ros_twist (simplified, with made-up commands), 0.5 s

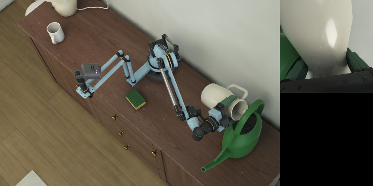R 499 -36 271, 12 98 -14, -44 17 88, 89. Camera 898 -763 1909, -40 27 -87, 71 70 -11

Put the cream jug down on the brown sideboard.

twist: {linear: {x: -0.005, y: 0.000, z: 0.000}, angular: {x: -0.02, y: -0.18, z: 0.00}}
gripper: {position: 0.079}
